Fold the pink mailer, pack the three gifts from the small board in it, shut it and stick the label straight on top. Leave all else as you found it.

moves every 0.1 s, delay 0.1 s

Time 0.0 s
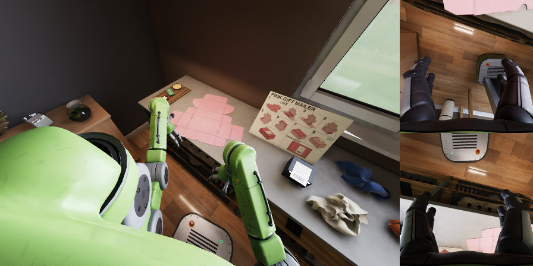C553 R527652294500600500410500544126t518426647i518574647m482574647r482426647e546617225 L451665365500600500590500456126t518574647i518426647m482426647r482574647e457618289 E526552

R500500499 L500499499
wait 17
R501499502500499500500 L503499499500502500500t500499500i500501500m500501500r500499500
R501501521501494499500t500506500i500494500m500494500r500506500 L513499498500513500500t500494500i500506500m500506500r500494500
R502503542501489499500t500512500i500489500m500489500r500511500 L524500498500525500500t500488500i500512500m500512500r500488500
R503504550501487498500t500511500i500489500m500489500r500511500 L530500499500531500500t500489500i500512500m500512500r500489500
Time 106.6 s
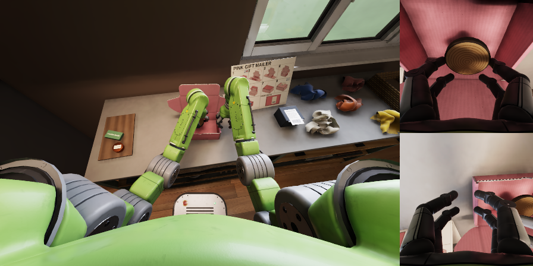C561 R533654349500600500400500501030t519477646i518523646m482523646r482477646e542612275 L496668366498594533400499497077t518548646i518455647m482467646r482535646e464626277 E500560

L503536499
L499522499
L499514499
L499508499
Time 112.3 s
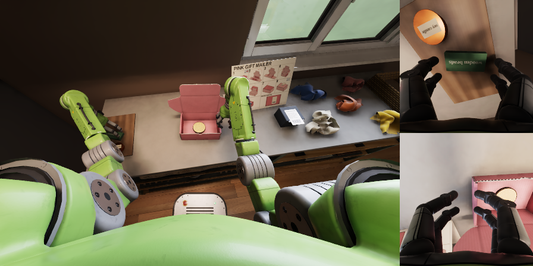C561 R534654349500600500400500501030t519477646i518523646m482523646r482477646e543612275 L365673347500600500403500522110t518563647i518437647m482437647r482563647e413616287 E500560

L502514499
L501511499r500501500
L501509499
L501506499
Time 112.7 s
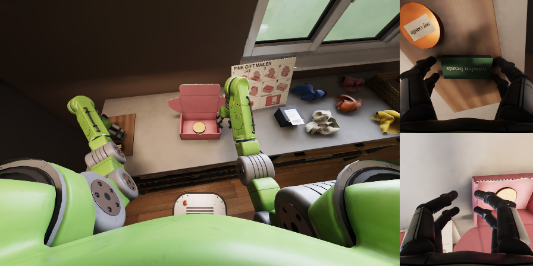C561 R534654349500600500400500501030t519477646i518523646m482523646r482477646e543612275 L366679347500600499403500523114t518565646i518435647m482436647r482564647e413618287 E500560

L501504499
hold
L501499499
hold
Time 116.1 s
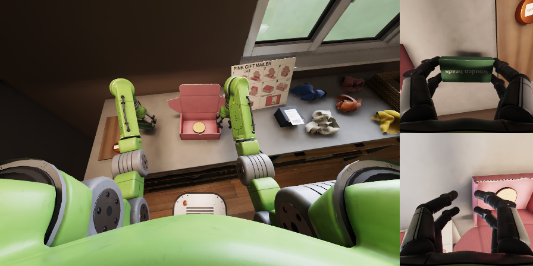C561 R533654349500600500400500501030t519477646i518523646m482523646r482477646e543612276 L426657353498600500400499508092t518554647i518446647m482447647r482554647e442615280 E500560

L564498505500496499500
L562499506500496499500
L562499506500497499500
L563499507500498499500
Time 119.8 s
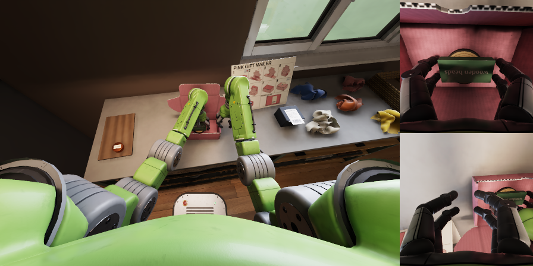C561 R533653349500600500400500501030t519477646i518523646m482523646r482477646e542611275 L495679361499600500400499498110t518563647i518437647m482438647r482563647e467616289 E500560

hold
L500496499
L500482499
L498467499
L490456498
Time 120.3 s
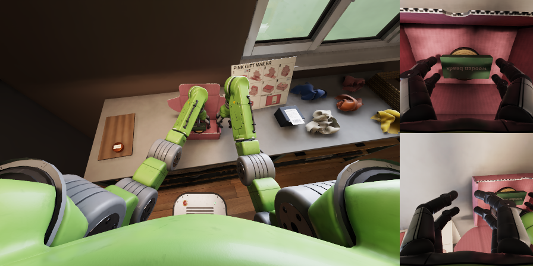C561 R533653349500600500400500501030t519477646i518523646m482523646r482477646e542611275 L495671361499600500400499499110t518563647i518437646m482438646r482562646e467613289 E500560

L479454496500499500500
L461467493
L444484491499498500500
L438495490
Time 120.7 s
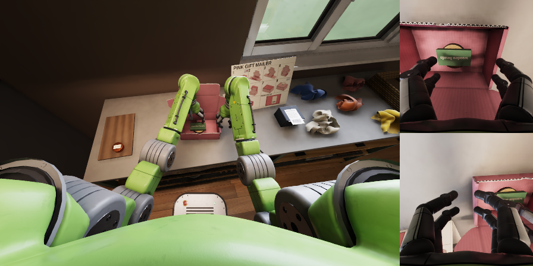C561 R533653349500600500400500501030t519477646i518523646m482523646r482477646e542611275 L480658359500600501400500497110t518563647i518437646m482437646r482562646e459610285 E500560

L437500490499498500500
L438502489499497500500
L440501488499496501500
L441501486499495501500
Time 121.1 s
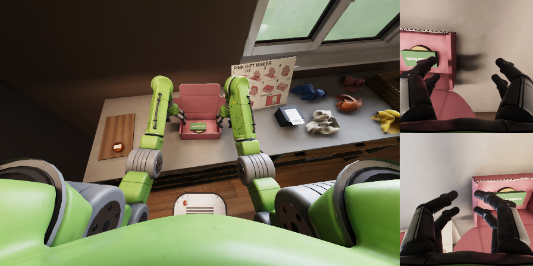C561 R533653349500600500400500501030t519477646i518523646m482523646r482477646e543611275 L454658355501600500400501493110t518563647i518437646m482437646r482562646e450612279 E500560

L441502484500494501500
L442502483500494501500
L443502482500494501500
L443501480500494501500
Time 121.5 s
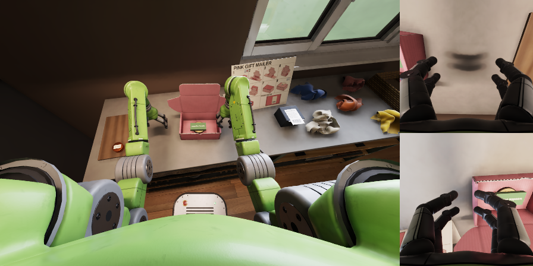C561 R533653349500600500400500501030t519477646i518523646m482523646r482477646e543611275 L428659348501600500401501484110t518563647i518437646m482437646r482562646e442613274 E500560

L443502479499494501500
L444501478499494501500
L445502476500494501500
L445502474500494501500
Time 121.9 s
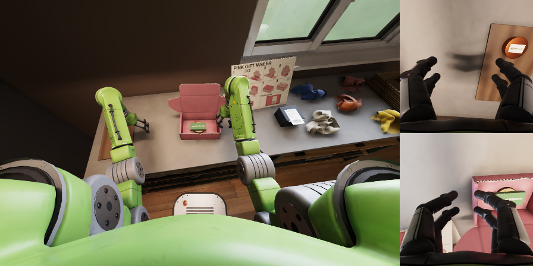C561 R533653349500600500400500501030t519477646i518523646m482523646r482477646e543611275 L403660339501600500403500475110t518563647i518437646m482437646r482562646e435614271 E500560

L445502473500493501500
L445502472500493501500
L449502473500494501500
L470502482
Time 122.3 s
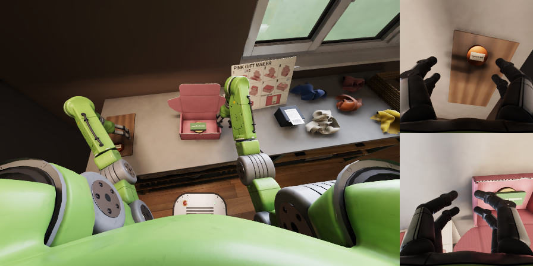C561 R534653349500600500400500501030t519477646i518523646m482523646r482477646e543611276 L380661328501600500406501466110t518563647i518437646m482437646r482562646e427615269 E500560

L490500493
hold
L502498500
hold
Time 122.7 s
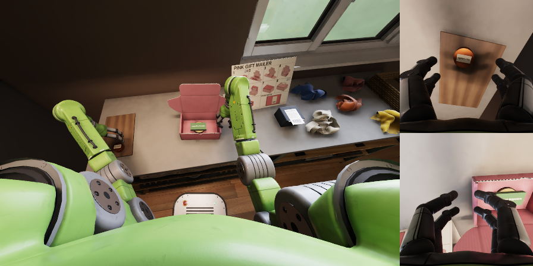C561 R534653349500600500400500501030t519477646i518523646m482523646r482477646e543611275 L377661326500600500406500466110t518563647i518437646m482437646r482562646e426615269 E500560

hold
L501499500
L502499500
hold
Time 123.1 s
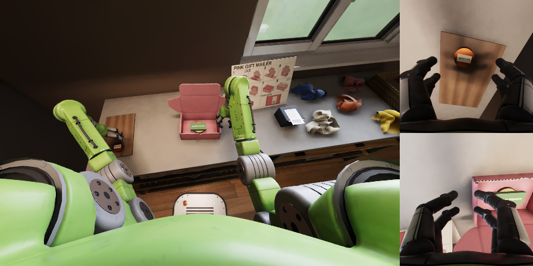C561 R534653349500600500400500501030t519477646i518523646m482523646r482477646e543611276 L378661326500600500406500466110t518563647i518437646m482437646r482562646e426615269 E500560

hold
hold
L503519499t500493500i500506500m500507500r500494500
L504538499500499500500t500488500i500512500m500512500r500488500
L503539499t500488500i500513500m500513500r500487500
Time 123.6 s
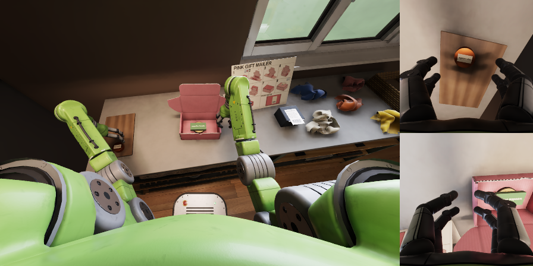C561 R533653349500600500400500501030t519477646i518523646m482523646r482477646e543611276 L378667326500600499406500465103t518559647i518440646m482441646r482560646e427619268 E500560

L502528500i500513500m500513500r500487500
L502519499t500496500i500513500m500512500r500487500
L501512498t500497500i500506500m500506500r500494500
L501505499t500495500i500505500m500505500r500495500
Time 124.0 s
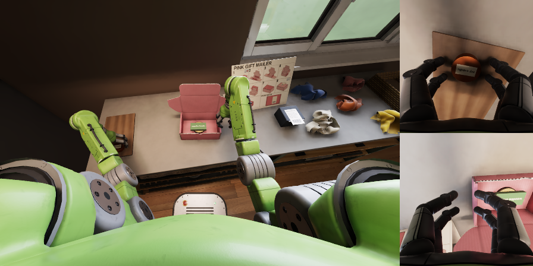C561 R534653349500600500400500501030t519477646i518523646m482523646r482477646e543611275 L379678326500600499406500465079t518549647i518454646m482455646r482545646e428622267 E500560

Lt500492500i500503500r500497500
Lt500499500i500507500m500507500r500493500
Lt500490499i500521497m500521497r500479497
Lt500497500i500503500m500503500r500497500
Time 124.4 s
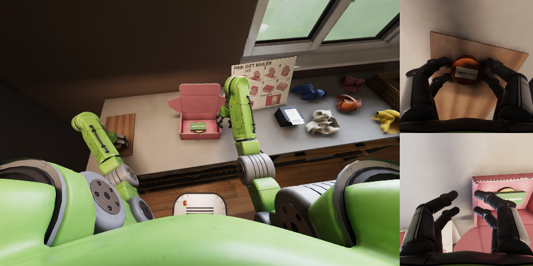C561 R533653349500600500400500501030t519477646i518523646m482523646r482477646e543611276 L379680326500600499406500465066t518544647i518462646m482462646r482538646e428623267 E500560

Lt500491500i500503501m500503501r500497501
Lt500490500i500498501m500497501r500502501
Lt500496499i500507499m500507499r500493499
Lt500488497i500522494m500522494r500478494
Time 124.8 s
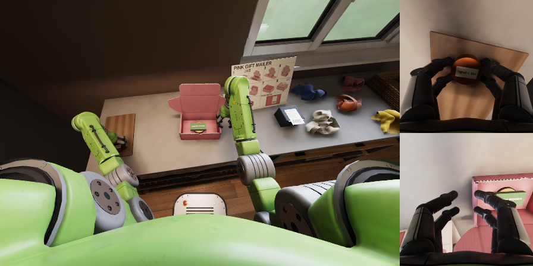C561 R534653349500600500400500501030t519477646i518523646m482523646r482477646e543611275 L379680326500600499406500465051t518534647i518467647m482467646r482533647e428623267 E500560

Lt500497500i500504500m500504500r500496500
Lt500495500i500505500m500504500r500493499
Lt500485496i500520494m500519494r500476493
Lt500474491i500536485m500535486r500462485
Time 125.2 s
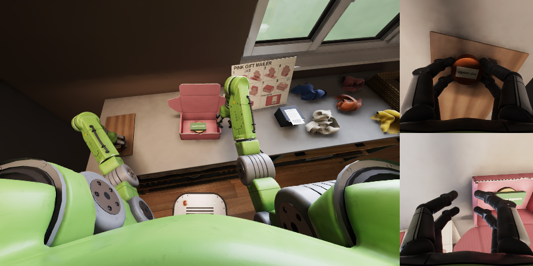C561 R534653349500600500400500501030t519477646i518523646m482523646r482477646e543611275 L379680326500600499406500465044t519531646i518470646m482471646r482530646e428623267 E500560

Lt500473489i500540481m500539482r500460482
Lt500474490i500539482m500538483
Lt499475491i500538483m500537484r500462483
Lt499476491i500537484m500536484r500463483
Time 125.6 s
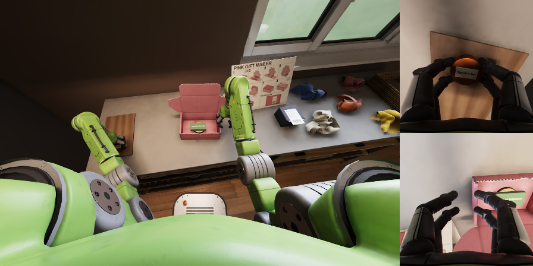C561 R534653349500600500400500501030t519477646i518523646m482523646r482477646e543611275 L379680326500600499406500465040t519528645i518472646m482473646r482528646e428623267 E500560

Lt499477492m500536485r500464484
hold
L500498499
L500492499
L501484499
L505475500500501500500i500536485m500535485r500464485
L511468502500502500500
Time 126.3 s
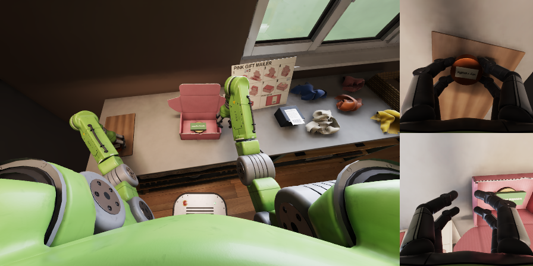C561 R534653349500600500400500501030t519477646i518523646m482523646r482477646e543611275 L379676326500600500406500465040t519528645i518472646m482473646r482528646e428622267 E500560

L525464509500503500500
L540466514500504500500
L547476517500505500500
L550486519499506499500
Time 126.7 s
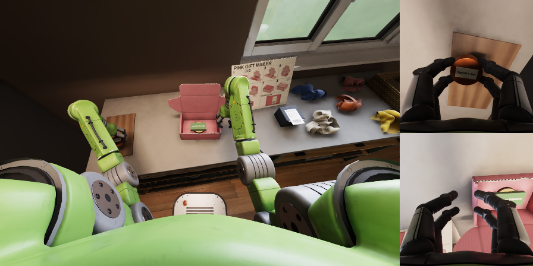C561 R534653349500600500400500501030t519477646i518523646m482523646r482477646e543611276 L391661331499600500405499470040t519528645i518472646m482473646r482528646e434615267 E500560

L552492521499506499500
L554494522500506499500
L556495523500506499500
L558495523500506499500
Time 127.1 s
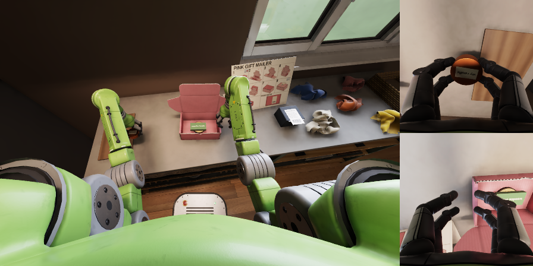C561 R533653349500600500400500501030t519477646i518523646m482523646r482477646e543611275 L413658340499600500402499478040t519528645i518472646m482473646r482528646e440612270 E500560

L559496523500506499500
L560497522500506499500
L560497520500506499500e516497516
L560497518501506499500e518498516
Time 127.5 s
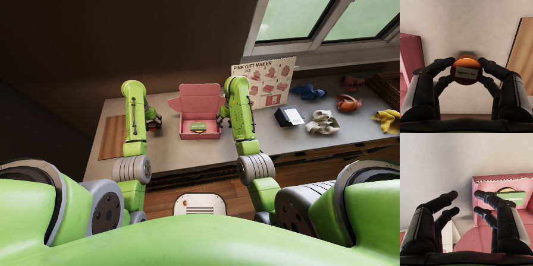C561 R533653349500600500400500501030t519477646i518523646m482523646r482477646e543611275 L436657349499600499401499486040t519528645i518472646m482473646r482528646e445610275 E500560

L560498515501506499500e519496515
L560499513500505499500e520494516
Re500499501 L562500510500503499500i501536485m501535485r501465485e522496516
L564501509501502499500t499478492i501536485m501535485r501465485
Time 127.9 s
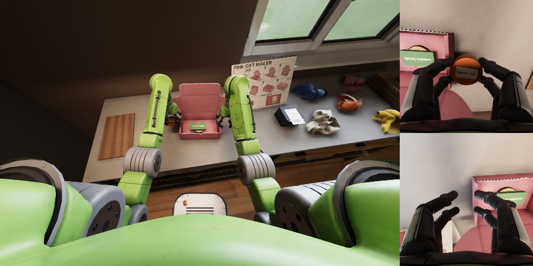C561 R533652349500600500400500501030t519477646i518523646m482523646r482477646e543611275 L465656357499600499400499495040t519528645i518472646m482473646r482528646e455607283 E500560

L561503508i501536485m501535485r501465485
L555506507501501499500t499477492i501536485m501535485r501465485
L543519505i501536485m501535485r501464485
L530531503501501499500i501537485m501535485r501464485
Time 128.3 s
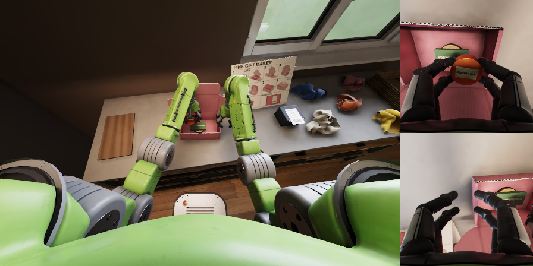C561 R533652349500600500400500501030t519477646i518523646m482523646r482477646e542611275 L490658361499600499400499497040t519528645i518472646m482473646r482528646e465606289 E500560

L515531501i501537485m501535485r501464485
L504524500i501536485m501535485r501464485
L499517499i501536485m501535485r501464485
L498511499i501536485m501535485r501464485
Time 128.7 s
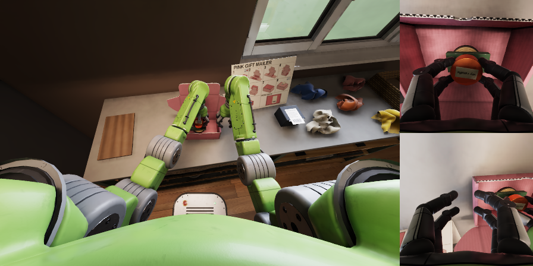C561 R533652349500600500400500501030t519477646i518523646m482523646r482477646e542611275 L496670361499600499400499498040t519528645i518472646m482473646r482528646e467610290 E500560

Li502536485m502535485r502465485
L499501499i502536485m502535485r502465485
Li502536485m502535485r502465485
Li502536485m502535485r502465485
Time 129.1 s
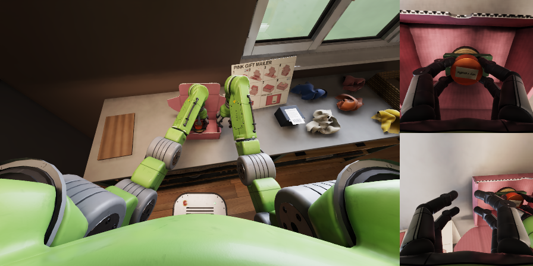C561 R533652349500600500400500501030t519477646i518523646m482523646r482477646e542611275 L496673361500600500400500498040t519528645i518472646m482473646r482528646e467611289 E500560

Li502536485m502535485r502464485
Li502536485m502535485r502464485
L499499499i502536485m502535485r502464485
L498499498i502536485m502535485r502465485
Li502536485m502535485r502465485
Li502536485m502535485r502465485
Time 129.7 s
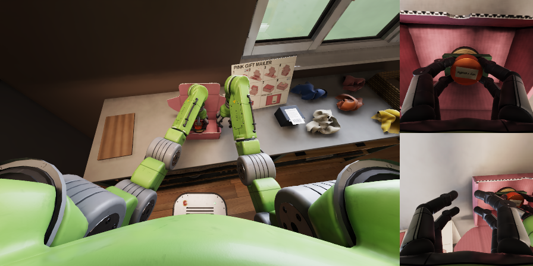C561 R533652349500600500400500501030t519477646i518523646m482523646r482477646e542611275 L495673361500600500400500498040t519528645i518472646m482473646r482528646e467611289 E500560

L500499499i502536485m502535485r502465485
Li502536485m502535485r502464485
R504498500500494500500 Lt499488497i501519494m501519494r501481494
R512495503500485500500 Lt500501500i500501500m500501500r500499500
R518492505500479500500 Li500499500m500499500r500501500
R519492506500477501500 Lt500501500i500499500m500499500r500501500
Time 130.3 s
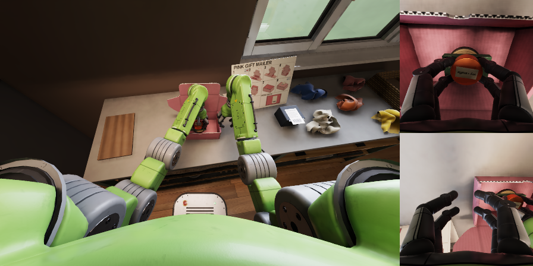C561 R537651350500600500401500487030t519477646i518523646m482523646r482477646e544608276 L496673361500600500400500498044t519530646i518471646m482472646r482530646e467611289 E500560

R517492507499477501500 L500488499t500501500i500499500m500499500r500501500
R516492507499477500500 L500470499t500502500i500498500m500498500r500502500
R514492508500477500500 L494459496500507500500t499506500i500493500m500492500r500507500
R512492508500477500500 L484459489499519500500t499508500i500492500m500491500r500508500
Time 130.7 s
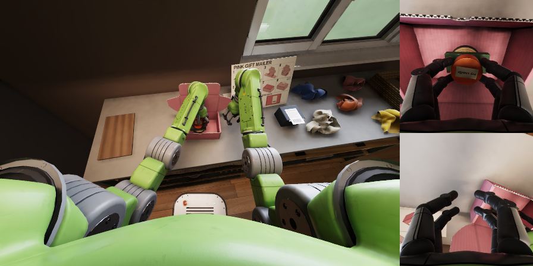C561 R544648354499600498411498454030t519477646i518523646m482523646r482477646e546603280 L495665361500600500400500499048t519532646i518468646m482469646r482532646e466607288 E500560

R510491508500477500500 L472465485499528500500t499505500i500494500m500494500r500505500
R508491509501477500500 L461474485499532501500t500501501i500498501
R506492510500477500500 L451481487499533501500m500500501
R504492510500477500500 L442486490499534500500
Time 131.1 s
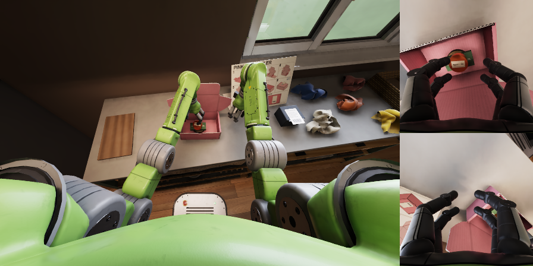C561 R548645357499600498430498429030t519477646i518523646m482523646r482477646e547599283 L485652356500600501406500533061t518538646i518462646m482462646r482538646e461606284 E500560

R503491510500477500500 L440489492499534500500i500501500
R503490511500477500500 L443490494499533501500e481498495
R503490512500477500500 L451487500499533501500
R503491513500478501500 L459484509499533500500
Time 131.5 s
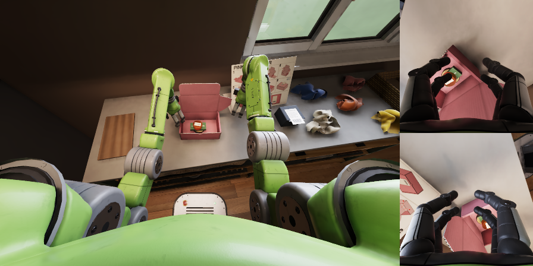C561 R551642363500600497463497407030t519477646i518523646m482523646r482477646e549593290 L458647353500600500438500578059t519537647i518462647m482462647r482538646e451607280 E500560

R503493515500478501500e501495517 L465483521498533500500
R502493518501477500500 L471482532498532500500
R499495523500481500500 L481486541499528500500
R495497531500489500500e499495533 L492491548500521500500e496467544
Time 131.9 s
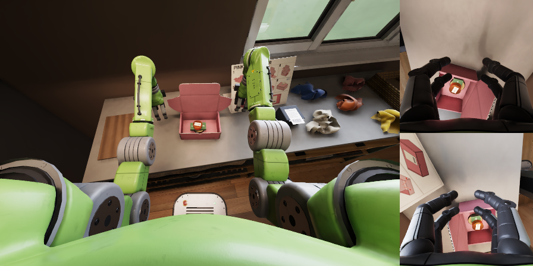C561 R551638371500600496496496400030t519477646i518523646m482523646r482477646e549587298 L444639364501600497482503598059t519537647i518462647m482462647r482538646e446600295 E500560

R494499527501495500500e498500528 L499496539501512501500e500466533
R497499513 L501497519502505501500
hold
hold
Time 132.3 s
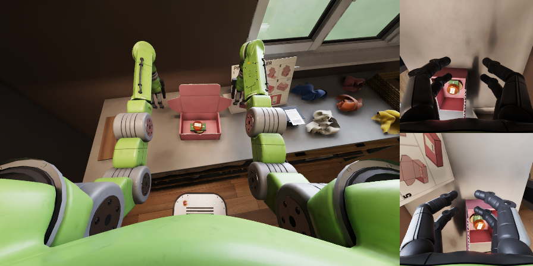C561 R550639379500600496503496400030t519477646i518523646m482523646r482477646e548588304 L443639376500600495498505600059t519537647i518462647m482462647r482538646e446592302 E500560

hold
hold
hold
R500502501 L501501502
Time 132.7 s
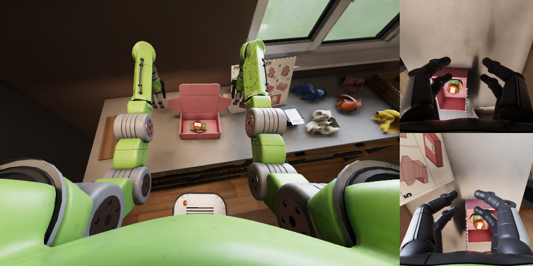C561 R550639380500600497503497400030t519477646i518523646m482523646r482477646e548588305 L443639377500600497498503600059t519537647i518462647m482462647r482538646e446592303 E500560

L501501501
hold
hold
hold
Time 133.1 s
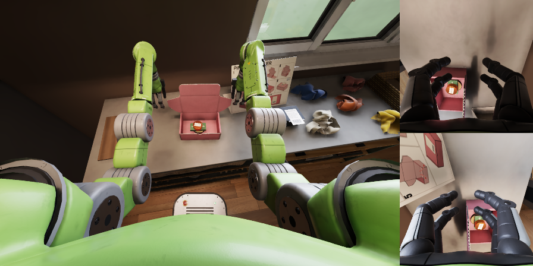C561 R550639380500600497503497400030t519477646i518523646m482523646r482477646e548588305 L444639377500600497498503600059t519537647i518462647m482462647r482538646e446592303 E500560

R483498496501501500500t500501500i500499500m500499500r500501500 L517499500501500500500t500498500i500502500m500502500r500499501
R467498495502502500500i500497499m500497499r500503499 L533500502502501500500t500493500i500507500m500508500r500493501
R467498496501502500500t500511497i500484495m500484495r500516495 L534499501t500488500i500512500m500512500r500488500
R475499497t500503500i500497500m500497500r500503500 L526499500501500500500t500488500i500512500m500512500r500488500
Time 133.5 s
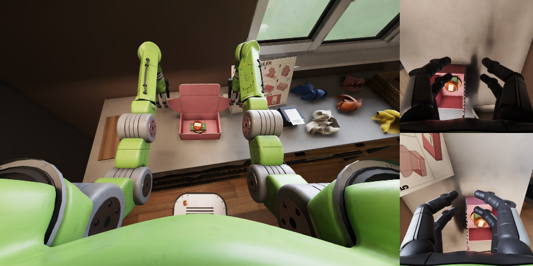C561 R541639379500600498501498400027t519478646i518521646m482521646r482479646e544590303 L452639378500600498499502600051t519533647i518466647m482466647r482535647e451592303 E500560

R481499499t500509497i500488496m500488496r500512496 L519499499t500488500i500512500m500512500r500487500
R487500499t500497501i500505502m500504502r500496502 L513500499t500495498i500506498m500507498r500493498
R493499499t500497501i500505502m500505502r500495502 L507499499t500487495i500519493m500520493r500480493
Rt500495502m500507503 Lt500498500i500503500m500503500r500497500
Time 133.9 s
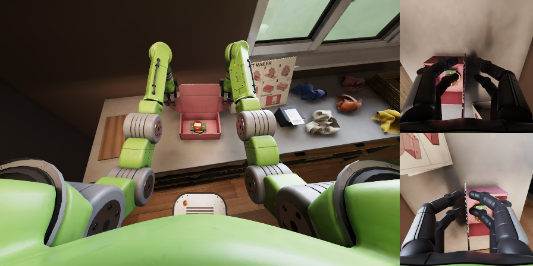C561 R534639379500600498500498400010t519486644i518512643m482512644r482488644e541590304 L459639378500600499498501600027t519521647i518478647m482478647r482522647e453592303 E500560

Lt500492498i500511497m500511497r500489497
Lt500485495i500520492m500520491r500480492
Lt500503502i500496502m500495502r500505502
Li500489505m500488505
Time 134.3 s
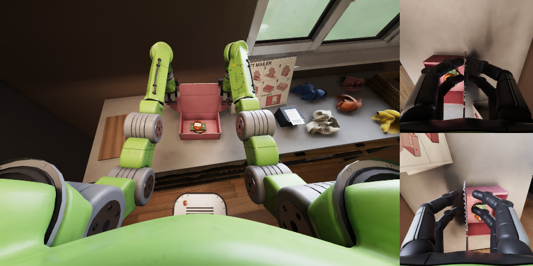C561 R533639379500600498500498400022t519481646i518519646m482519646r482481646e541590304 L460639378500600499499501600000t519508643i518494642m482493642r482507642e453592303 E500560

R500498498 L500498498t500512504i500485505m500485505r500514505
R500497497 L500498497t500505501i500493502m500493502r500507502
Lt500501500i500498500m500499500r500502500
hold
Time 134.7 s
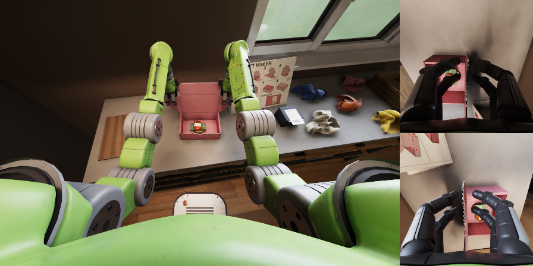C561 R534638378500600498500498400022t519481646i518519646m482519647r482481646e541590303 L460639378500600499498501600024t519520647i518480647m482480647r482520647e453592303 E500560

Li500501500r500499500
hold
Rt500504500i500496500m500496500r500504500 Lt500495500i500504500m500505500r500496500
Rm500495500 Li500505500m500506500r500495500
Rt500504500i500496500m500495500r500505500 Lt500495500i500505500m500506500r500494500
